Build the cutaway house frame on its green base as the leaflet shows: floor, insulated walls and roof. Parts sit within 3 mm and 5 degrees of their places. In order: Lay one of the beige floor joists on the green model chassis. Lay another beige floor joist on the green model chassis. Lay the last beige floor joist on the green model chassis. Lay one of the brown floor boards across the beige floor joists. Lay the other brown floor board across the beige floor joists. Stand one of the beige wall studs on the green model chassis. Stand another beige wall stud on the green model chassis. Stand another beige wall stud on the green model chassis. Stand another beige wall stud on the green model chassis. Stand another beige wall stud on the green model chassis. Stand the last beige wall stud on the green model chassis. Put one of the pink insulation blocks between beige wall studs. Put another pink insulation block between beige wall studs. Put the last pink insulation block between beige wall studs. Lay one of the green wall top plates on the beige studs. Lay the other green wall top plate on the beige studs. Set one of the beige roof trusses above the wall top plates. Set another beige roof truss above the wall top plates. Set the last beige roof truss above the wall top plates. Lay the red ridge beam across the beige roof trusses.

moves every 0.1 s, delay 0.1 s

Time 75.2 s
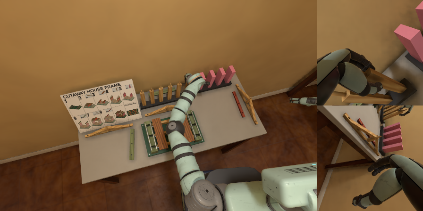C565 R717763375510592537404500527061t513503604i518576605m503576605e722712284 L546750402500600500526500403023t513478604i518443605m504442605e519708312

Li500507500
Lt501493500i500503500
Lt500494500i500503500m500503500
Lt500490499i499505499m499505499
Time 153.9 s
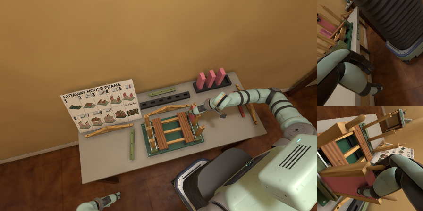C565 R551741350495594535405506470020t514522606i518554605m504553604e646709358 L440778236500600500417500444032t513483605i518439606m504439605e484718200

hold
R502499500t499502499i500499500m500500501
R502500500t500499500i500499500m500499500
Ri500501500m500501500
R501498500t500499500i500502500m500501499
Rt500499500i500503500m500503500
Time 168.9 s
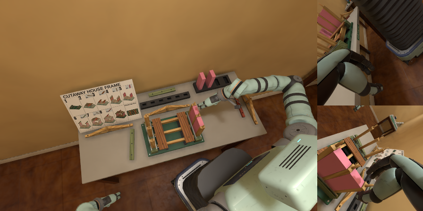C565 R563721353492598520404498470041t512512605i517567606m503566605e658690363 L440778236500600500417500444032t513483605i518439606m504439605e484718200

R519499550500501499500
R518502549
R518505549
R519508549500501500500
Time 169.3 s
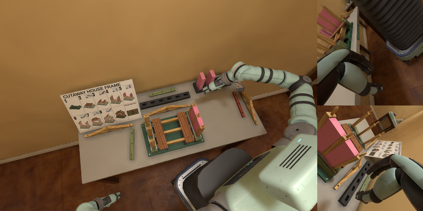C565 R572722379493598520404499471041t512512605i517567606m503566605e667687360 L440778236500600500417500444032t513483605i518439606m504439605e484718201

R519510548
R519513547501501499500
R518516546
R517518545501501499500
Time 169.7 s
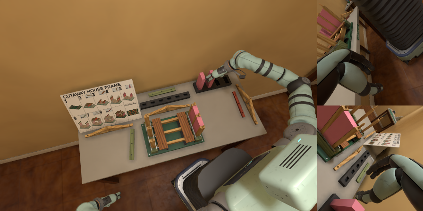C565 R580728400493598519404499472041t512512605i517567606m503566605e664690361 L440778236500600500417500444032t513483605i518439606m504439605e484718200

R517519545
R517520545501501499500
R515520542
R510523528501501499500
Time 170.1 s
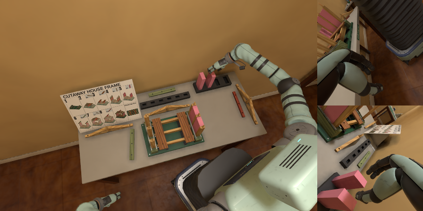C565 R587737421494598519404499473041t512512605i517567606m503566605e654694363 L440778236500600500417500444032t513483605i518439606m504439605e484718200

R505524512
R502515503
hold
hold
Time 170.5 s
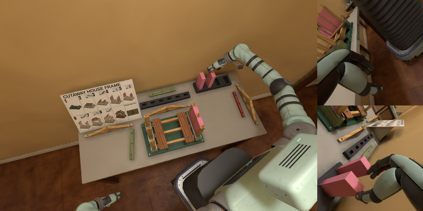C565 R588745424494598519404499474041t512512605i517567606m503566605e650697363 L440778236500600500417500444032t513483605i518439606m504439605e484718200

hold
hold
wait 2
R500498498
hold
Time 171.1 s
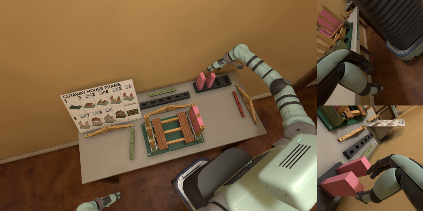C565 R587745424495598519404500474041t512512605i517567606m503566605e650697363 L440778236500600500417500444032t513483605i518439606m504439605e484718200

hold
hold
R500511499
R500523499
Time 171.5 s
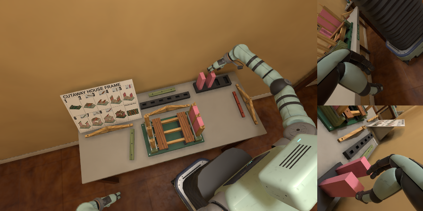C565 R587745424495598520404500474041t512512605i517567606m503566605e650697363 L440778236500600500417500444032t513483605i518439606m504439605e484718200

R501526500
R501525500
R501515499
hold
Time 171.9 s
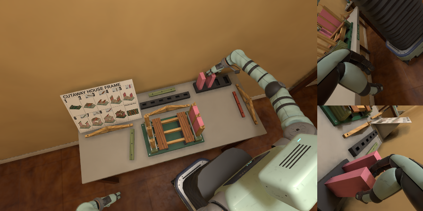C565 R587757424494598519404500474041t512512605i517567606m503566605e646701362 L440778236500600500417500444032t513483605i518439606m504439605e484718200

hold
hold
Rt501508500i500494500m500494500
Rt502513500i500489500m500490500
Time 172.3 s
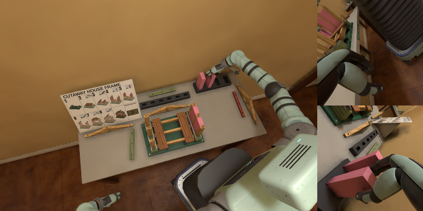C565 R587757424495598519403500474039t513514605i517565606m503565606e646702361 L440778236500600500417500444032t513483605i518439606m504439605e484718200

Ri500489500m500490500
Ri500492500m500492500
Ri500495499
Rt500506498i500493498m500493498
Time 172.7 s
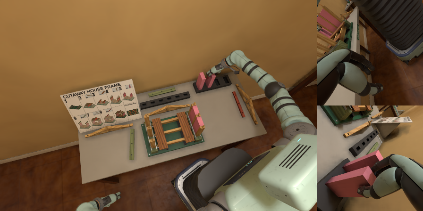C565 R587757424495598519403500474022t514522605i517557606m503556606e646702361 L440778236500600500417500444032t513483605i518439606m504439605e484718200

Rt500510497m500491497
Rt500512497m501490497
Rt500515496m501490496
Rt500518495
Rt500521494m500490495
hold
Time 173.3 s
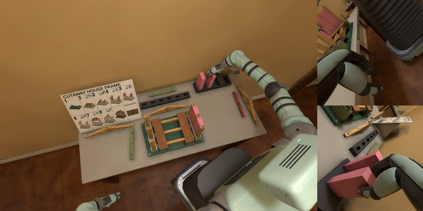C565 R587757424495598519404500474020t514521605i518555605m504553606e646702361 L440778236500600500417500444032t513483605i518439606m504439605e484718200

R501496499
R500484499
R500470499
R501457499
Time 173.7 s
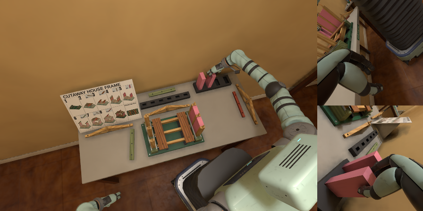C565 R587753424495598520404500474020t514523605i518555606m503554606e648700362 L440778236500600500417500444032t513483605i518439606m504439605e484718200

R501449499
R500445499
R499445497
R493447493
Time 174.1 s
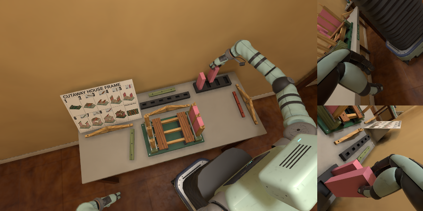C565 R587733424495598520403500474020t514523605i518556606m503554606e652692364 L440778236500600500417500444032t513483605i518439606m504439605e484718200

R486451488
R478458480
R471466473e496484504
R466476469
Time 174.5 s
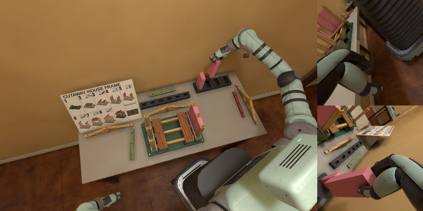C565 R579710417495598520403500474020t514523605i518556606m503554606e653681366 L440778236500600500417500444032t513483605i518439606m504439605e484718200

R462483466
R461487465
R461489465
R461489465
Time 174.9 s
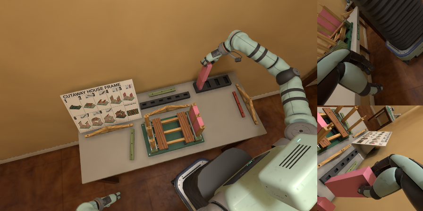C565 R562703402495598520403501474020t514523605i518556606m503554605e646679368 L440778236500600500417500444032t513483605i518439606m504439605e484718200

R461489465
R461490465
R461490464
R462489465
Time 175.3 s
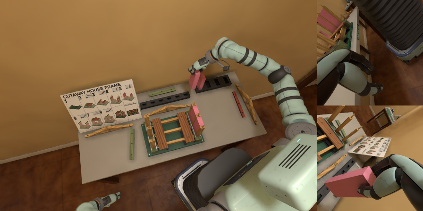C565 R544699386495598520403500474020t514523605i518556606m503554605e634677369 L440778236500600500417500444032t513483605i518439606m504439605e484718200

R462489465
R462489465
R462489465
R462489465
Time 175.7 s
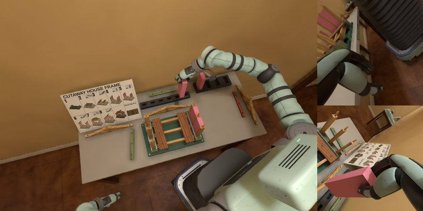C565 R526695370495598520403501474020t514523605i518556606m503554605e618673367 L440778236500600500417500444032t513483605i518439606m504439605e484718200

R462489466
R462489466
R462489465
R462490465
